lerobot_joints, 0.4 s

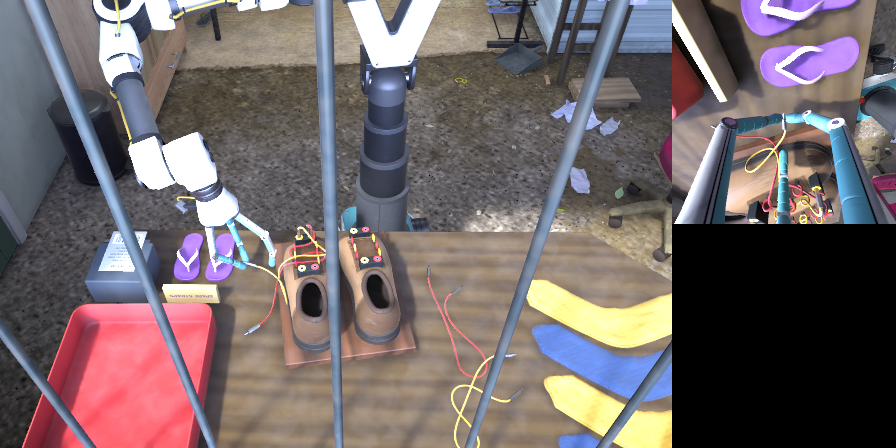R joints 88 82 -112 96 -81 58 61, 441 -402 850, 8 22 -97, -62 77 13, 40, tips 0 -9 200, 8 5 199, -53 30 199. Torso joints 400. Base. Camera 1298 -304 1835, -69 8 -72, 14 99 -2
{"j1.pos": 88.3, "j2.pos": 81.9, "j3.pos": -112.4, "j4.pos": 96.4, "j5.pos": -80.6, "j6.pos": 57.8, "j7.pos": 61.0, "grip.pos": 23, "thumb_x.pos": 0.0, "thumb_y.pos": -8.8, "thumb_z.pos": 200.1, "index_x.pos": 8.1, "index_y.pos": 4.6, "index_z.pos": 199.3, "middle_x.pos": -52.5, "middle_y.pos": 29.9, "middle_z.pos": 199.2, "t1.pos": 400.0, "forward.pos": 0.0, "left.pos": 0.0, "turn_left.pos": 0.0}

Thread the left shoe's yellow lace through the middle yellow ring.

{"j1.pos": 84.6, "j2.pos": 79.9, "j3.pos": -113.6, "j4.pos": 94.2, "j5.pos": -80.8, "j6.pos": 53.0, "j7.pos": 60.2, "grip.pos": 14, "thumb_x.pos": 0.0, "thumb_y.pos": -3.4, "thumb_z.pos": 198.5, "index_x.pos": 3.3, "index_y.pos": -2.4, "index_z.pos": 196.6, "middle_x.pos": -52.7, "middle_y.pos": 29.9, "middle_z.pos": 199.1, "t1.pos": 400.0, "forward.pos": 0.1, "left.pos": 0.1, "turn_left.pos": 0.0}
